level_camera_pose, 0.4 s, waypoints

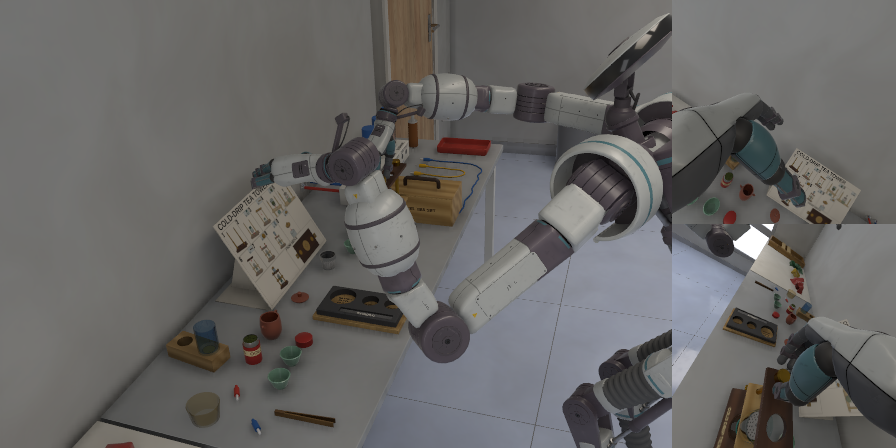R 65 910 1996, 0 100 0, -60 0 -80, 34, tips 21 31 153, 33 85 155, 9 86 155. L -169 670 1535, -20 49 85, 97 1 23, 119, tips 21 14 152, 30 -130 154, 6 -130 154. Base. Camera 1189, -4 47 88, 100 8 0
R516727749500600500440500420034t500500500i500500500m500500500 L458668634480549585597501523119t500500500i500500500m500500500 B500500500

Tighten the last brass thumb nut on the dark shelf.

R517728749500600500431500428023t500502500i500491500m500491500 L458668634480550584597500523119
